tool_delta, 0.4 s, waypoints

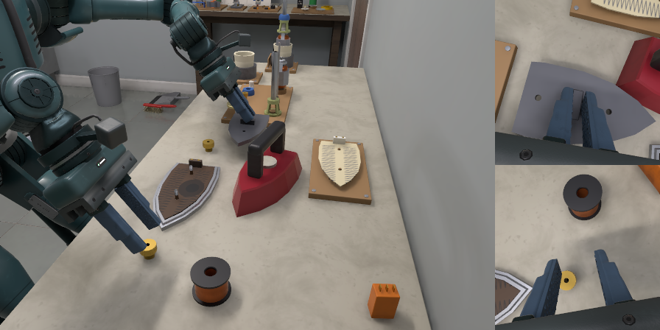R -139 331 381, 53 84 -10, -19 1 -98, 38. L 1 328 763, 57 81 -11, -19 1 -98, 12. Base. Camera 401, 0 51 86, 100 0 0

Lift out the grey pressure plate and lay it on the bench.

R500500500 L491497497500500500489
